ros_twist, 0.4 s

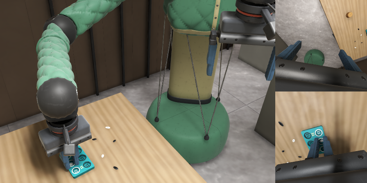R 981 -349 21, 0 0 -100, 67 -74 0, 14. L 898 26 281, 0 0 -100, 0 -100 0, 110. Camera 1439 -107 611, -79 -12 -60, -15 99 0

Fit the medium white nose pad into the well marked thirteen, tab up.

right_twist: {linear: {x: 0.000, y: 0.000, z: 0.104}, angular: {x: 0.00, y: 0.00, z: 0.00}}
right_gripper: {position: 0.031}
left_twist: {linear: {x: 0.000, y: 0.000, z: 0.000}, angular: {x: 0.00, y: 0.00, z: 0.00}}
left_gripper: {position: 0.110}
